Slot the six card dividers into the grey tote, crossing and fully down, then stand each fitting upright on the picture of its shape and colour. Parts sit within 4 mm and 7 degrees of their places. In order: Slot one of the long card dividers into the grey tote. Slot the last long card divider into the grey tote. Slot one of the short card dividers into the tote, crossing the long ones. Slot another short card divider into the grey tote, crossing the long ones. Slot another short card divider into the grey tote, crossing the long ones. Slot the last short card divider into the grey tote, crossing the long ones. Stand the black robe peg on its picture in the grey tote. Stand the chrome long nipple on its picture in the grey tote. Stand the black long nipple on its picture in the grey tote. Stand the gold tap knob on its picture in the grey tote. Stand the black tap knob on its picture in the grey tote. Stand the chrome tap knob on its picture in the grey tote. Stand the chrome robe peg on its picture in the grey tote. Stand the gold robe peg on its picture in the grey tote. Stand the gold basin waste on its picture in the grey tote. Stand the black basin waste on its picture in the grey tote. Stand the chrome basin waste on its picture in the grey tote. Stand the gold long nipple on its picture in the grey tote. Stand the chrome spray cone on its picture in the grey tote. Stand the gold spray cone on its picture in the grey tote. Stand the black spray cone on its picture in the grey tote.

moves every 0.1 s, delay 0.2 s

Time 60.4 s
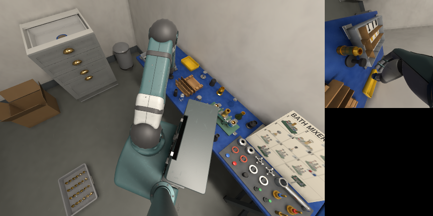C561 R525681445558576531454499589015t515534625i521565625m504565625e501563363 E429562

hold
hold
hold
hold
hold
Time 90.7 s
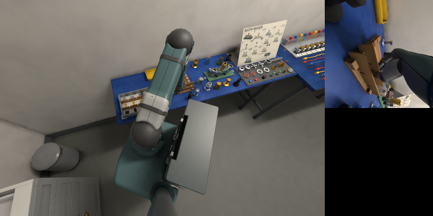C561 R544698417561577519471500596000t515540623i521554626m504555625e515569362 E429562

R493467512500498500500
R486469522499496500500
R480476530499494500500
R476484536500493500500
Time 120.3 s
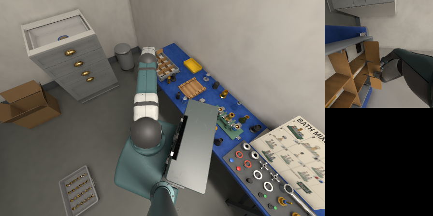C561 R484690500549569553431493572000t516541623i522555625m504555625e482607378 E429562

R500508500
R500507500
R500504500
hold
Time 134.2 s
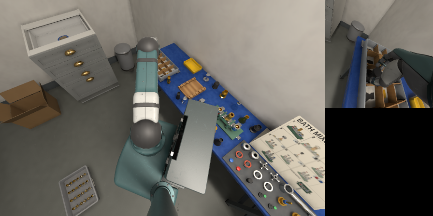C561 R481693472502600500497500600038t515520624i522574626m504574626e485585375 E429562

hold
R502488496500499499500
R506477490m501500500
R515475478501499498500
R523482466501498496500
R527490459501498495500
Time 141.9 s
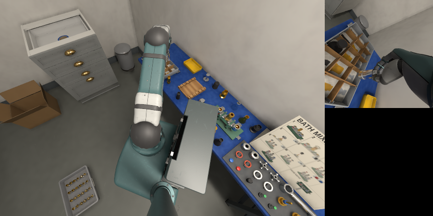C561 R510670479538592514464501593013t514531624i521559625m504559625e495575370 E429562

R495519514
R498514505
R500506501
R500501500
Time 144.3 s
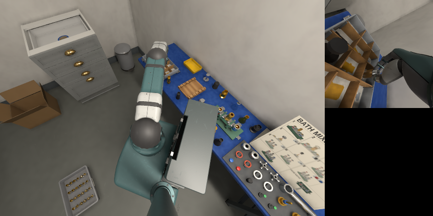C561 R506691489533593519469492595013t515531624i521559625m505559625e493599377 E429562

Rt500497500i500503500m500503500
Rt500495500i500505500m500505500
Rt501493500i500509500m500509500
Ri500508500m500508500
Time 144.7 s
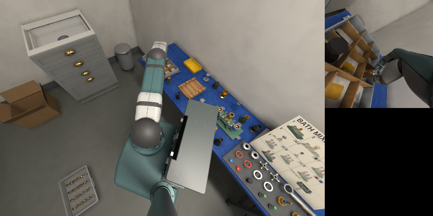C561 R506691489533593519469492595018t514529624i521562625m504562625e494599377 E429562

Rt500499500i500504500m500504500
Rt500501500
Ri500499500m500499500
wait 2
R501487496t500499500i500501500m500501500
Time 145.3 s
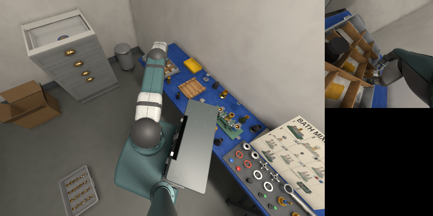C561 R506692489533593518469492595030t515524624i521569625m504569625e494600377 E429562

R503476489499502501500
R507477474499505504500
R511487458498508505500
R514494449498509506500
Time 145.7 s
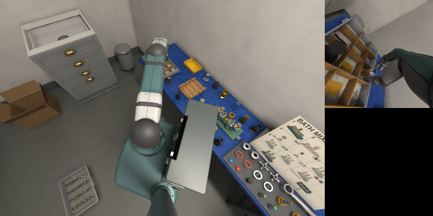C561 R507685486532593518471492595031t515524624i521570625m504570625e494593376 E429562

R514498447498510506500
R515500446497511507500
R515501446497511507500
R515501446498511506500
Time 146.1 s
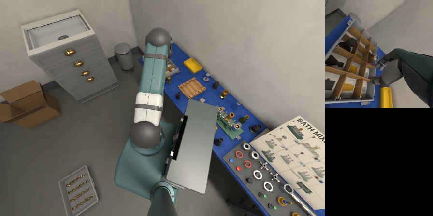C561 R512683464526596512484492598031t515523624i521570625m504570625e496573370 E429562

R516500446498511506500
R516500447498512506500
R515500447498512507500
R515500446498513506500
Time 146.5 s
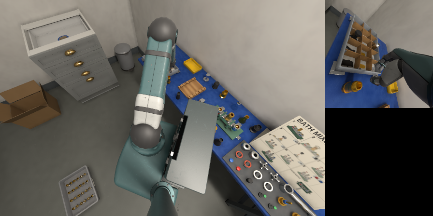C561 R518683441518598506501493600031t515523624i521570625m504570625e500561362 E429562

R516500446498513506500
R516501446498514506500
R516501447498514506500
R515500450499514506500
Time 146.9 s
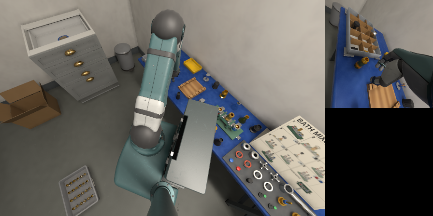C561 R523683419509600502520496598031t515523624i521570625m504570625e504552354 E429562

R514500455499513505500
R511500466499510503500
R508501477499506502500
R505501488499503501500
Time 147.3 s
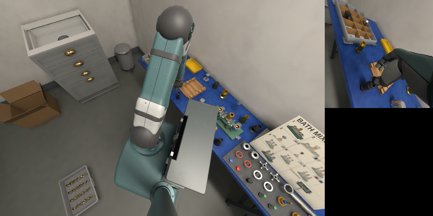C561 R528683398501600501539499592031t515523624i521570625m504570625e508547347 E429562

hold
R501500499
R500500500500500500500
R500501500
R502506499500501500500
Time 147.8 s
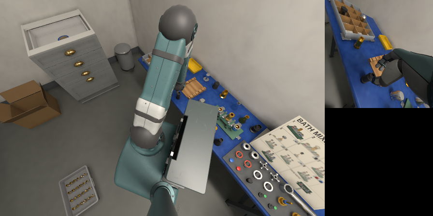C561 R529683394500600500543500590031t515523624i521570625m504570625e510546345 E429562

R504511499
R503514500500501500500
R501514500
R500513500
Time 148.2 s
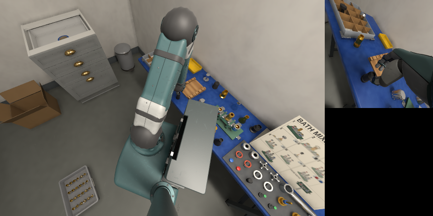C561 R530686394500600500544500590031t515523624i521570625m504570625e511548346 E429562

R500511500
R500506500
hold
hold
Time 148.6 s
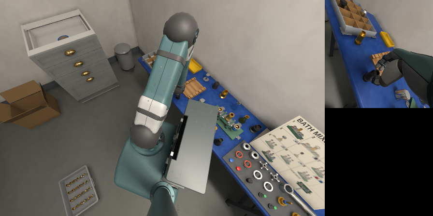C561 R530692394500600500544500590031t515523624i521570625m504570625e513552350 E429562

Rt500505500i500496500m500495500
hold
Rt500505500i500496500m500495500
Rt500504500i500496500m500495500
Rt500504500i500496500m500495500
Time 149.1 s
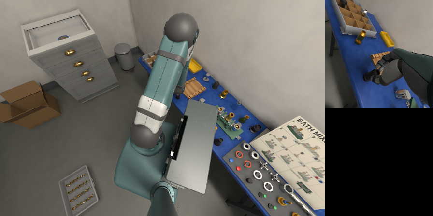C561 R530692394500600500544500590024t515527624i521566625m504566625e513553351 E429562

Rt500504500i500496500m500495500
Rt500502500i500496500m500495500
Rt500499500i500496500m500500499
Ri500495500m500501499
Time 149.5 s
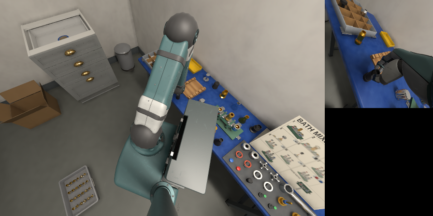C561 R530692394500600500544500590017t515530625i521562625m504561626e513553351 E429562

Rt500505499i500499500m500498499
Rt501512497i500496498m500495499
Rt501513497
R500499500t501512497i499495498
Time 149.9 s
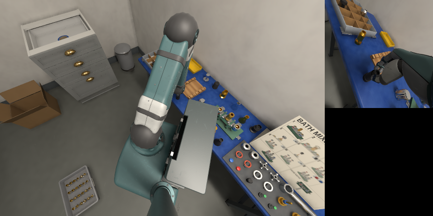C561 R530692394500600500544500590016t515529625i521559626m504561625e513553350 E429562

R500488501t501512497i499494498m500494498
R498475503500499500500
R494464507500498500500t500511497
R491460514500496500500i500493498
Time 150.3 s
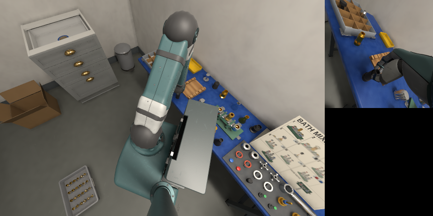C561 R530688394500600500544500590013t516532624i521560625m504560626e512551349 E429562

R485463524500494500500t500513496i500492497m501494498
R480470532500493500500t500515495i499491497m501494497
R476479538500492500500t501516495i499491497
R473487542500491500500m500493497
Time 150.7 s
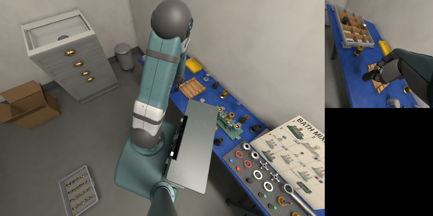C561 R525673402500600500538500593013t516532624i522560625m504559626e505541341 E429562

R471494544500491500500
R470497546500492500500
R470499546500492500500
R469500546501492500500
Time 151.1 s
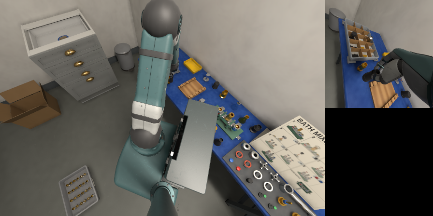C561 R515668419500600500526500597012t516532624i521560625m504559625e499541343 E429562

R469500546501493500500
R470499546501494500500
R470499545501494500500
R470499545500494500500
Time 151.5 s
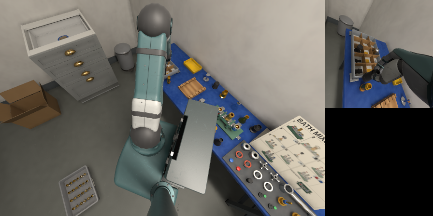C561 R503668439500600500515500599012t516532624i521560625m504559625e494548352 E429562

R470500545500494500500
R470500545501495500500
R471500544501495500500
R472501543501496500500t500515495
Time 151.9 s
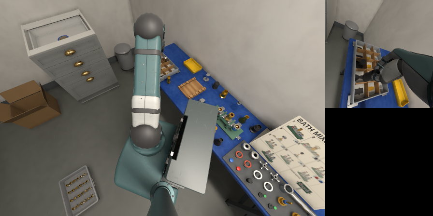C561 R491668458500600499506501600012t516532624i521560625m504559625e489557361 E429562

R474504540501496500500
R477507537501497500500
R480512532501497500500
R483516526501498500500
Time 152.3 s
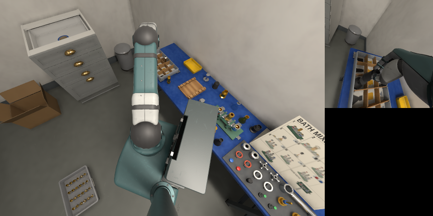C561 R480669476500600499499501600012t516532624i521560625m504559625e485572370 E429562

R489518516
R495516507
R499509502501500500500
R500503500
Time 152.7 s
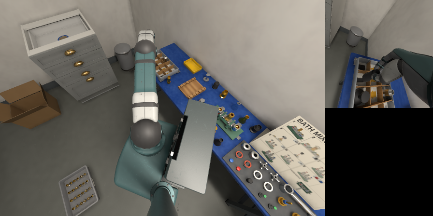C561 R474676485500600499497501600012t516532624i521560625m504559625e482589375 E429562

hold
hold
R500499500
hold
R500501499501499499500
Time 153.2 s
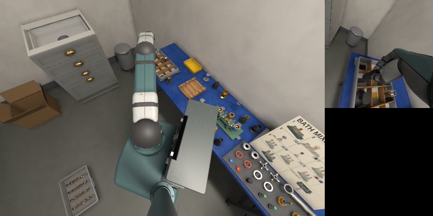C561 R474678486500600500497500600012t516532624i521560625m504559625e482591376 E429562

R500503498502498498500
R499508498502497498500t499515496m501493497
R499515499502497498500
R499521499502498499500
R500523499
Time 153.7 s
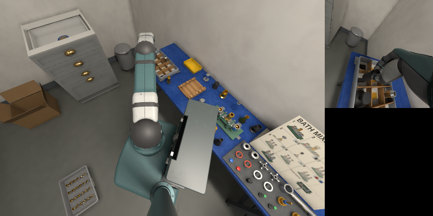C561 R473680486502600502494498600012t516532624i521560625m504559625e481591376 E429562

R500520499
R500514500
R500508500
hold
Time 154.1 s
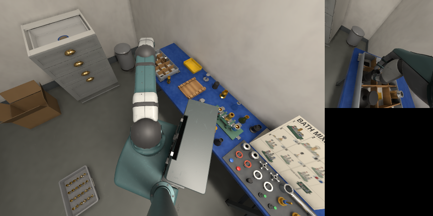C561 R473689485503600504492497600012t515532625i521559625m504559625e481596377 E429562

hold
Rt500511496i499494498m500494497
Rt500504499i500498499m500498499
Rt500499500i500501500m500501500
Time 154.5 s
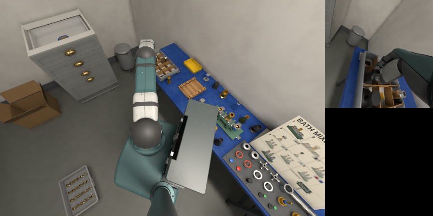C561 R473691486503600504492496600012t515532625i521559625m504559625e481598377 E429562

Rt500497500i500503500m500503500
Rt500495500i500505500m500505500
Rt500493500i500509500m500510500
R500501500t500495500i500508500m500510500
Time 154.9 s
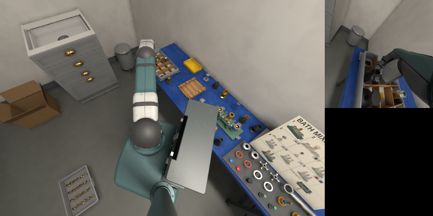C561 R473691485503600504492496600017t515530625i521562625m504561625e481598377 E429562

Ri500503500m500506500
Rt500500499m500501500
R500499500m500498500
hold
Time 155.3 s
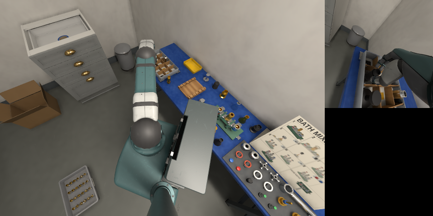C561 R473691485503600504492496600030t515524624i521569625m504570625e481598377 E429562

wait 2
R497489497
R493479493
R485477484500500502500
R476482474499500503500
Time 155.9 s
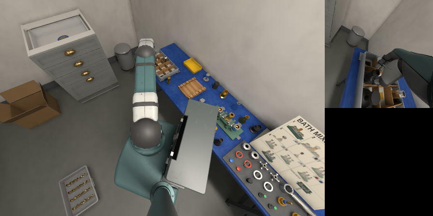C561 R472688485502600504492496600029t515525624i521569625m504569625e481596377 E429562

R469489468498500504500
R466495465498500504500
R466499465498500505500
R466500465498500505500
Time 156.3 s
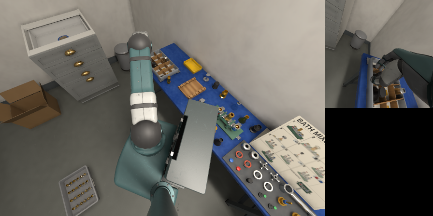C561 R464682476499600503492497600029t515525624i521569625m504569625e477580373 E429562

R465500465498499504500
R465500465498499504500
R468500467498499504500
R472500472498499504500
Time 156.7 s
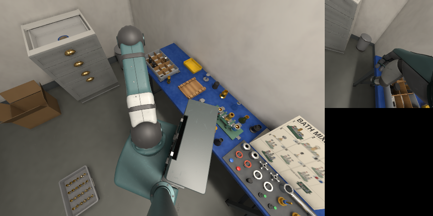C561 R447682459491600501492498600029t515525624i521569625m504569625e471570368 E429562

R478500479
R485500486499499502500
R492501492
hold
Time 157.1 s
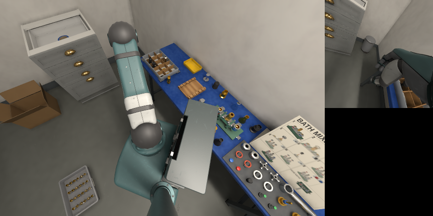C561 R437682448487599499491499600029t515525624i521569625m504569625e466565364 E429562

hold
hold
B501500497
B506500488
B513500474
